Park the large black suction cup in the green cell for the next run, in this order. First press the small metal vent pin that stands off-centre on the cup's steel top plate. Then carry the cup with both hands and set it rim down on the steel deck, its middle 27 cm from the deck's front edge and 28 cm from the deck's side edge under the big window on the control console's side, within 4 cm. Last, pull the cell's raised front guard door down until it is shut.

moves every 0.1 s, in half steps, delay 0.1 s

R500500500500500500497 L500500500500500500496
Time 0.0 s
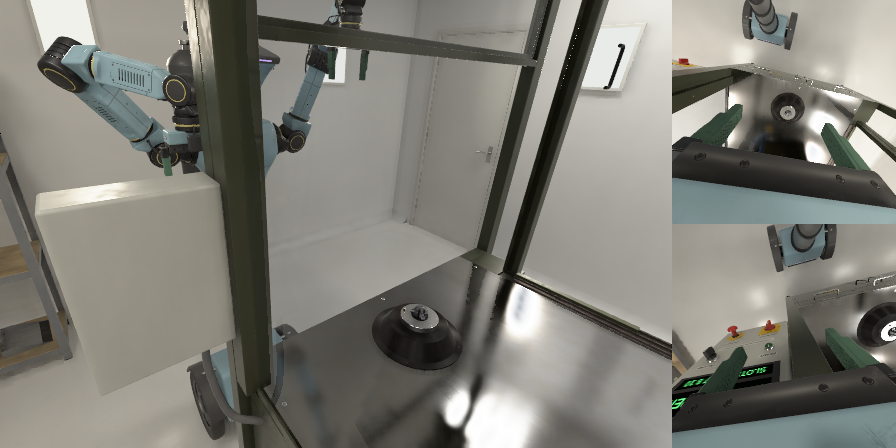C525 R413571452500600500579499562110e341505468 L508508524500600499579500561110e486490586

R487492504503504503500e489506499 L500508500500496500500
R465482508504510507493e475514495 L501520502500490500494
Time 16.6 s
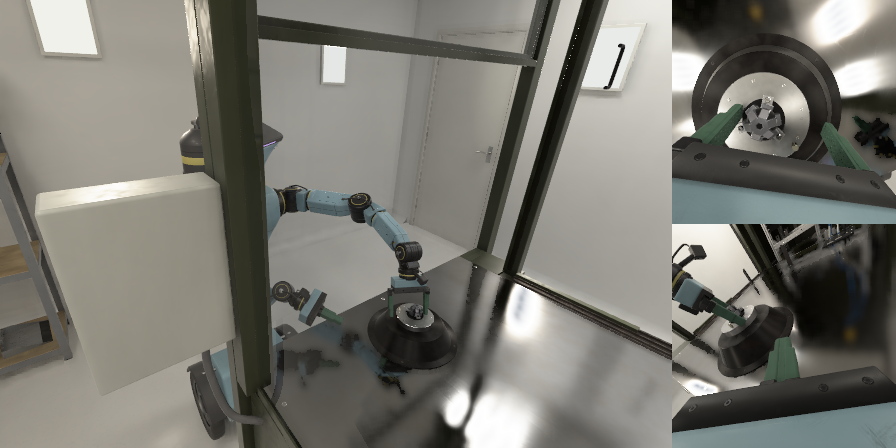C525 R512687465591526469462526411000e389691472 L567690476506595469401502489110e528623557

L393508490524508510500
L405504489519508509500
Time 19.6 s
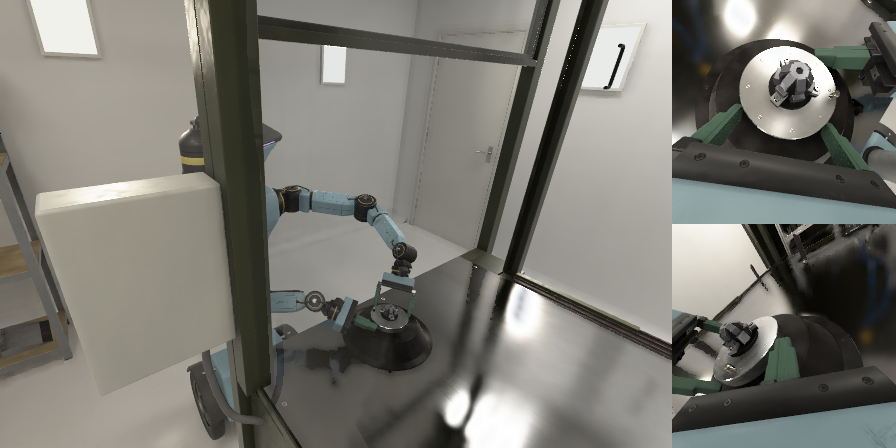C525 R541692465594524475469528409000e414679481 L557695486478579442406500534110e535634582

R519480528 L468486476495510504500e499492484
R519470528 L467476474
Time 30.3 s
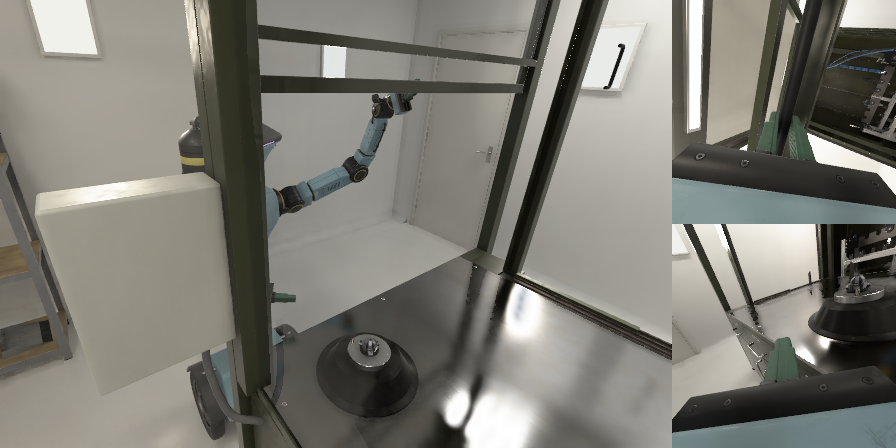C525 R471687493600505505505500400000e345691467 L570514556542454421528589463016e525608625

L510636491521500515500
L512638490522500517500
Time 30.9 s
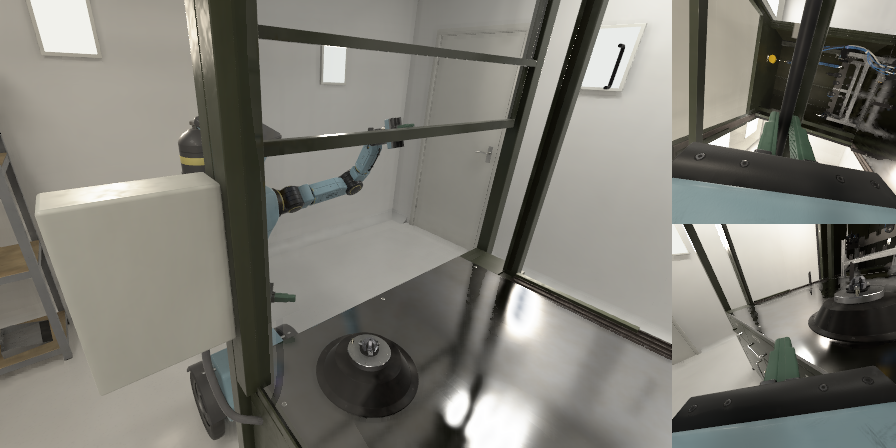C525 R471687493600505505505500400000e345691467 L570548556546471416518596477016e521625638

L513644488524500518500
L515644487522500517500
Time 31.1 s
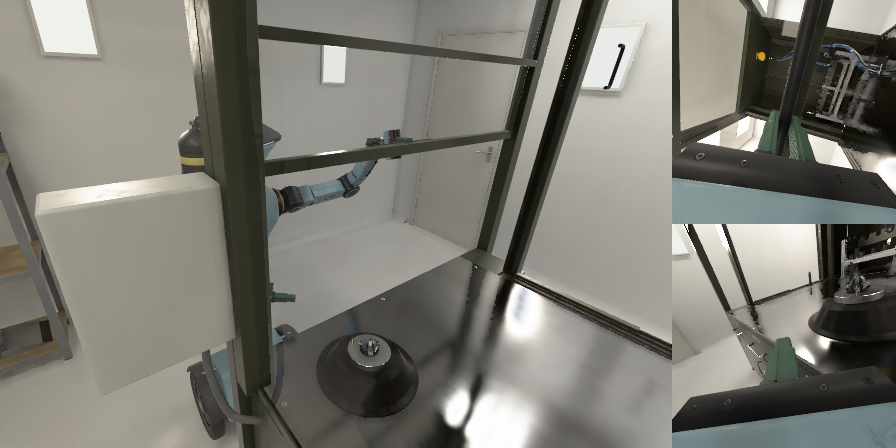C525 R471687493600505505505500400000e345691467 L570564556547480414513598484016e517634644

L515648487524500518500
L515650487525500520500e470538526
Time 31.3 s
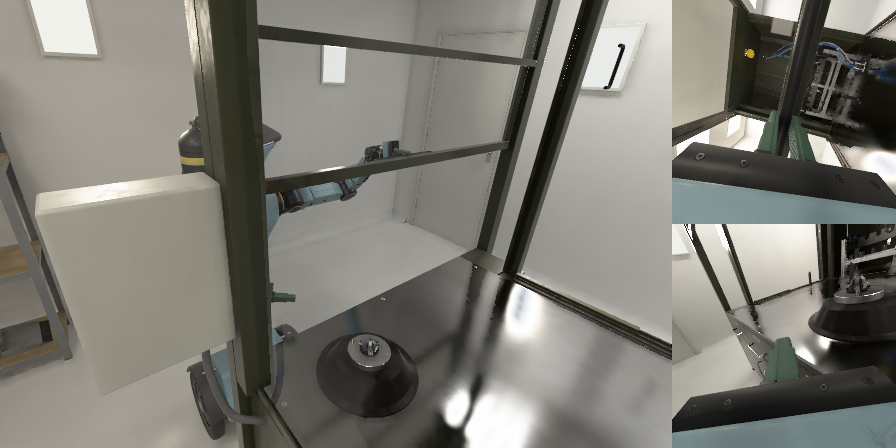C525 R471687493600505505505500400000e345691467 L569573556547483413510599487016e515636646

L515650487524500518500e469536524
L515650487524500518500e471530521
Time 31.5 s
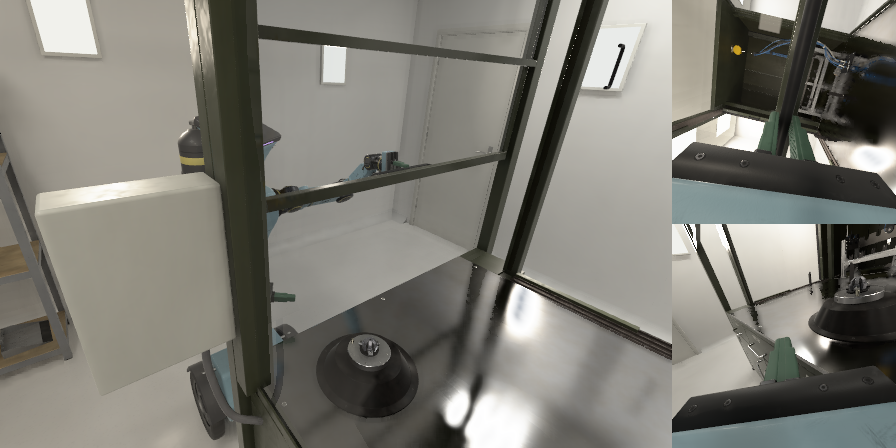C525 R470686493600505505505500400000e345691467 L569589556548492413505600494016e510643651

L515650487524500518500e471524521
L513650488522500518500e472520519
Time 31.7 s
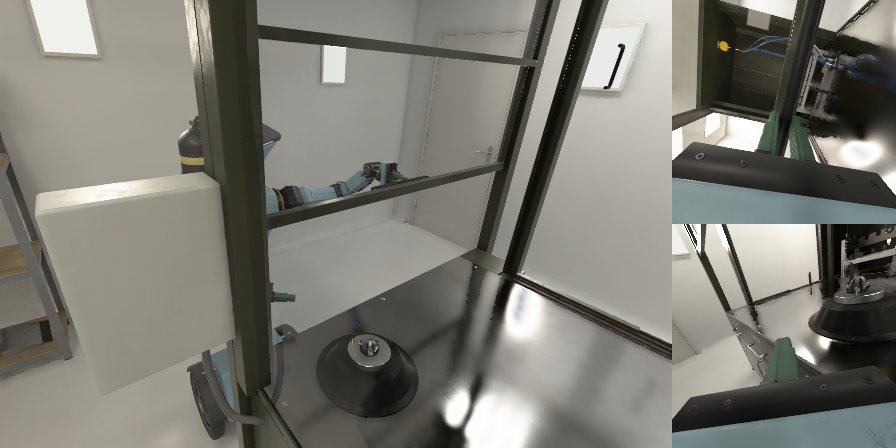C525 R470686493600505505505500400000e345691467 L570601556548500412500600500016e507646653

L513650488524500518500e475516516
L514650490524500518500e477512515
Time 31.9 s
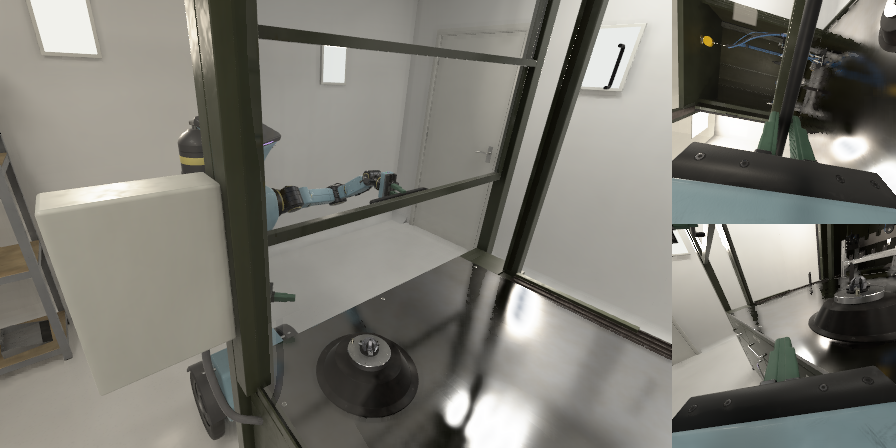C525 R470686493600505505505500400000e345691467 L570611556548504412497600504016e505647654

L512648490522500517500e481508512
L512648490522500518500e488504508
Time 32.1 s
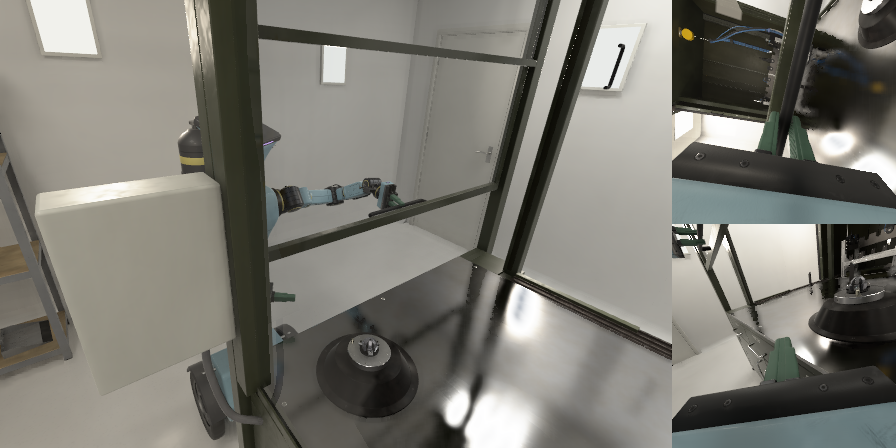C525 R470686493600505505505500400000e345691467 L570624556548512413493599510016e502649656

L510648491522500518500e492498507
L510648493522500517500e497494503
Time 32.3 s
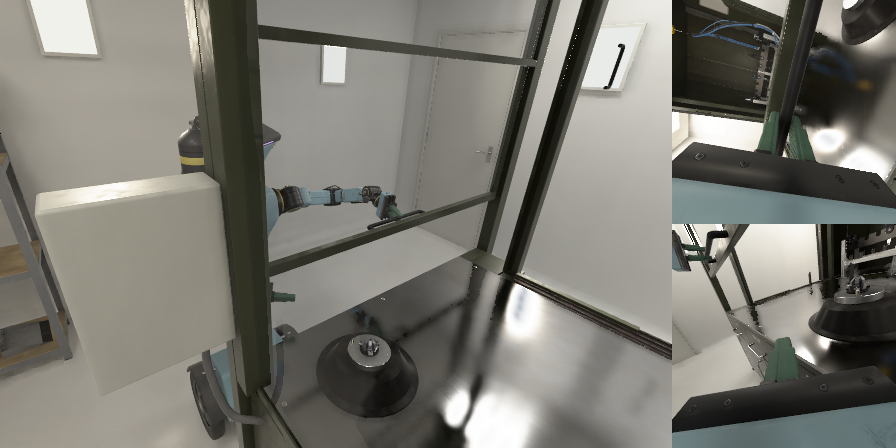C525 R470686494600505505505500400000e345691467 L570640556547521414487598517016e499650658

L508648493522500517500e501494502
L508648493522500517500e510490497
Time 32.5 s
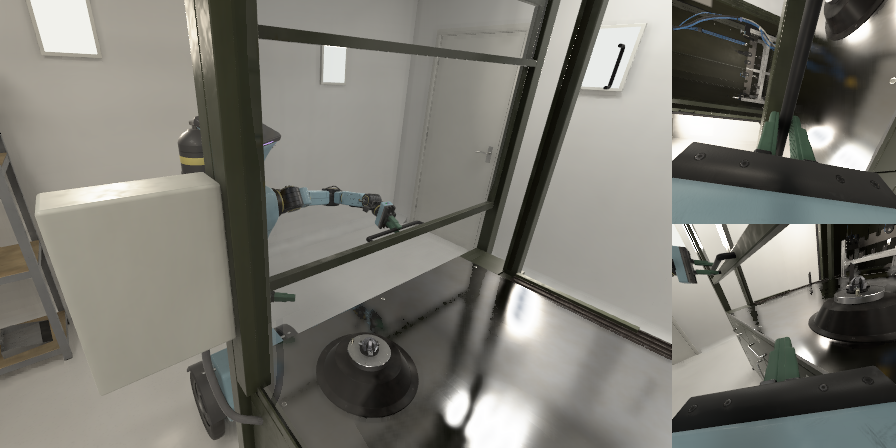C525 R470686494600505505505499400000e345691467 L570649556546526415484597520016e498650658

L507646496522500517500e518488490
L507646496522500517500e524482489
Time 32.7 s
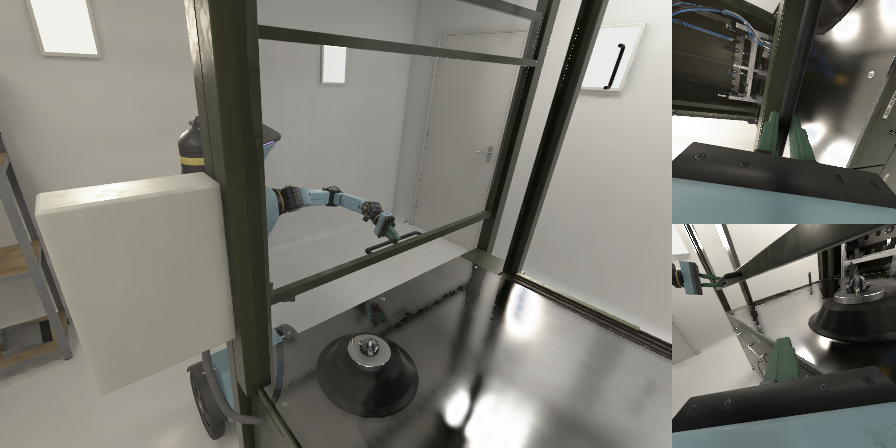C525 R470686493600505505505500400000e345691467 L570662556545532417480595526016e498650658

L506644498522500517500e533472484
L506640498522500517500e542462479
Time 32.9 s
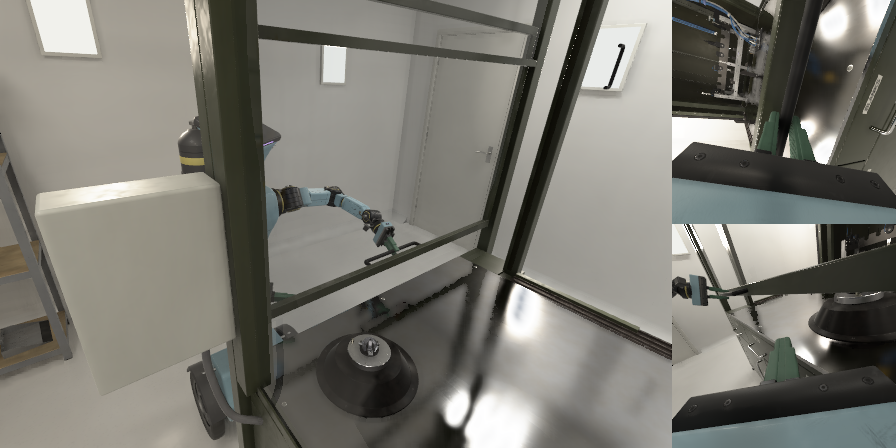C525 R470686493600505505505500400000e345691467 L570678556543541419475591532016e501648657

L504626501519500515500e550458471
L504608501516500512500e549464467
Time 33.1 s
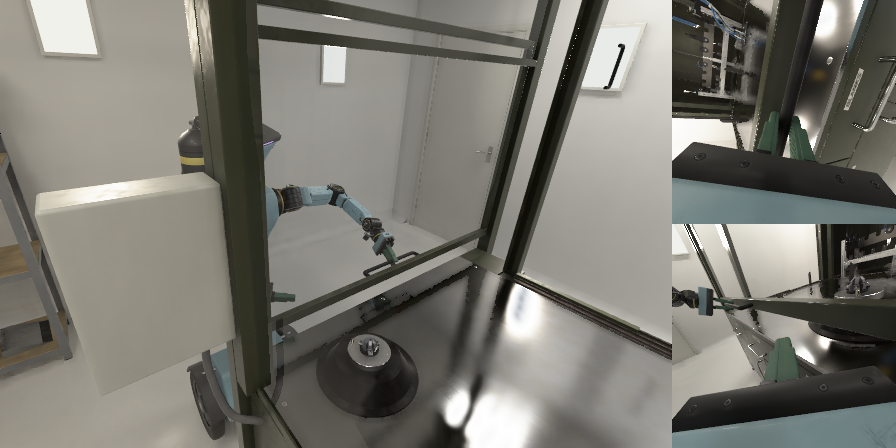C525 R471687493600505505505500400000e345691467 L570691556541547422471588538016e506643654

L505582503513500509500e538472472
L505562503511500507500e532478474
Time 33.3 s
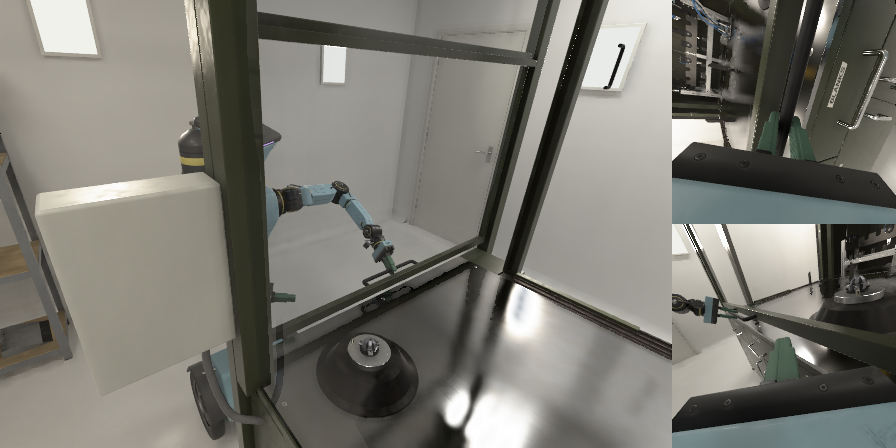C525 R471686493600505505505500400000e345691467 L570700556539551424468585541016e510641651

L503546503510500505500
L503538503
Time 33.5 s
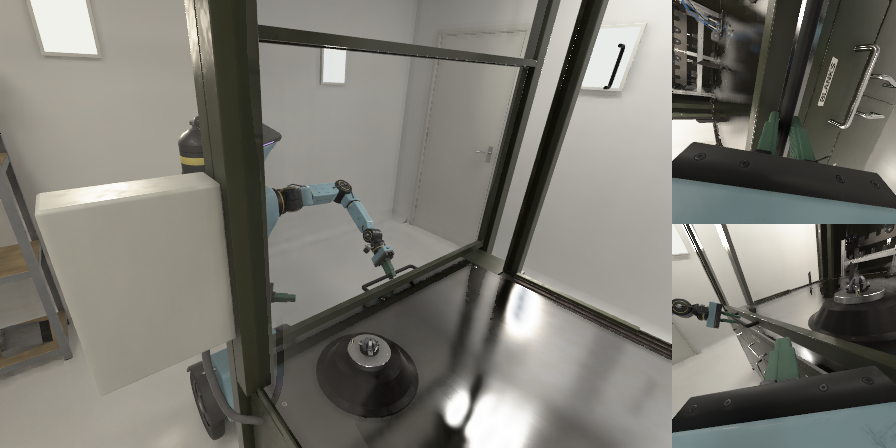C525 R471687493600505505505500400000e345691467 L570704555539553424467584542016e511640650

L503532503506500505500
L503528503
